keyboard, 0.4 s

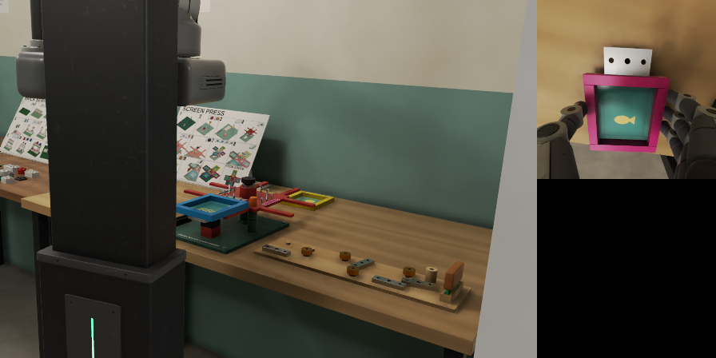R -383 422 1510, 0 100 0, 90 0 -44, 124, tips 0 -77 177, 30 71 178, 0 71 178, -30 71 179. Base. Camera 1267, 1 22 97, 100 -5 0

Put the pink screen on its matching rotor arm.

> d1 r1 x15
